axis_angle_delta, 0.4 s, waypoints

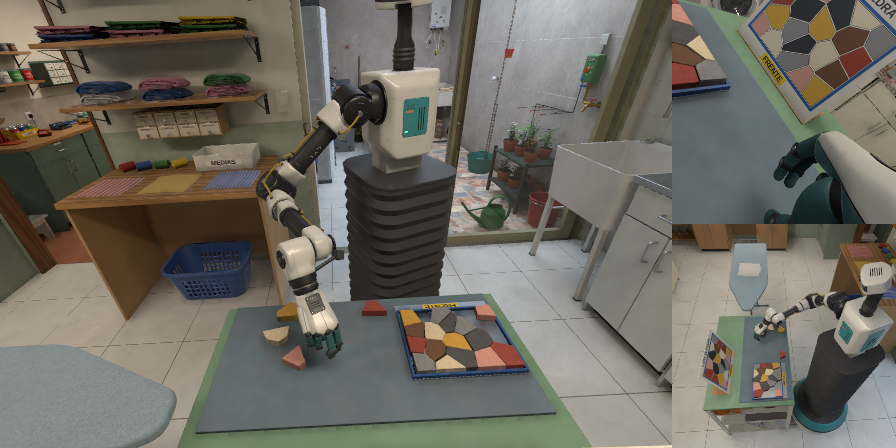R 403 -435 76, 0 0 -100, 99 12 -1, 30, tips 15 25 124, 23 69 125, 6 69 125, -10 40 64, -22 40 58. Base. Camera 878 -559 674, -82 29 -49, 36 93 -6

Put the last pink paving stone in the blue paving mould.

position: -2.6 -7.5 -1.3; rotation: 0.01 -0.03 1.00 18.3; gripper: 6.2; thumb: 0.0 -1.6 0.0; index: 0.0 1.6 0.0; middle: 0.0 1.6 0.0; ring: 0.0 0.0 0.2; little: 0.1 -0.1 0.2
base: 0.0 0.0 0.0
